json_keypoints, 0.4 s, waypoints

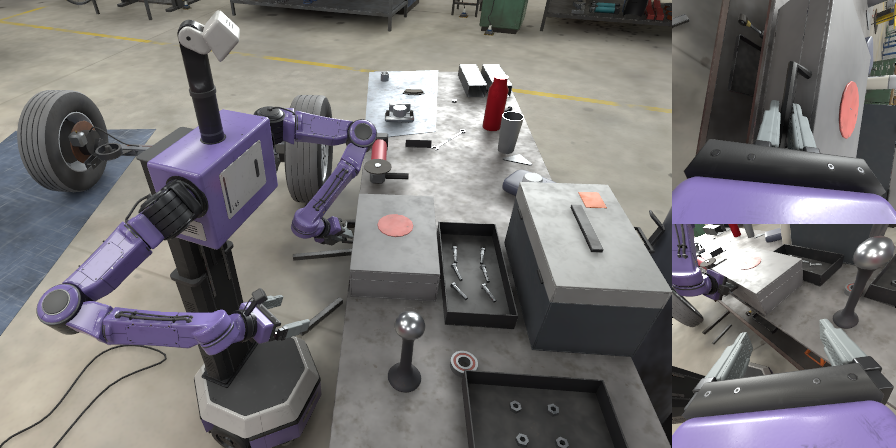R 398 -259 1060, 36 82 -44, 92 -40 -1, 94. L 337 221 906, 36 66 -66, 73 24 64, 16. Camera 829 -882 1933, -34 70 -63, 91 41 -3
{"right": {"points": [354.7, -357.5, 1112.7, 345.4, -235.9, 1060.0, 449.7, -281.8, 1059.1]}, "left": {"points": [293.5, 141.0, 984.5, 349.9, 225.0, 917.4, 323.3, 216.4, 894.2]}}

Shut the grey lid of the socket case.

{"right": {"points": [354.7, -357.5, 1112.9, 345.4, -236.0, 1060.2, 449.7, -281.8, 1059.2]}, "left": {"points": [292.5, 140.8, 984.1, 353.6, 226.3, 921.3, 317.6, 214.7, 889.7]}}
